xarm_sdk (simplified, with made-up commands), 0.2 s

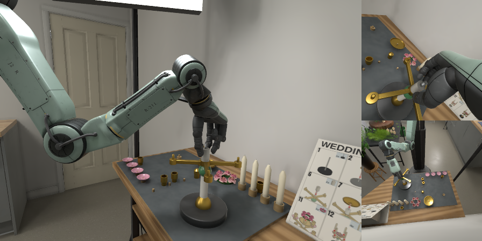R 599 -210 1084, 0 0 -100, 97 25 0, 35, tips 20 29 149, 31 83 150, 8 83 150, -13 49 76. Base. Camera 211 -643 1277, 55 82 -18, 83 -55 3
arm.set_servo_cartesian([599.0, -210.3, 1083.8, -180.0, -0.3, 104.5])
arm.set_gripper_position(257)
arm.move_thumb(19.8, 29.1, 148.5)
arm.move_index(31.4, 82.6, 150.1)
arm.move_middle(8.1, 83.3, 149.8)
arm.move_ring(-13.3, 48.8, 75.6)
base.move(0.0, 0.0, 0.0)

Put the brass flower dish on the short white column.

arm.set_servo_cartesian([599.0, -210.4, 1092.8, -180.0, -0.3, 104.5])
arm.set_gripper_position(259)
arm.move_thumb(19.8, 29.5, 148.6)
arm.move_index(30.3, 82.9, 149.6)
arm.move_middle(8.1, 83.1, 149.8)
arm.move_ring(-13.4, 48.1, 79.6)
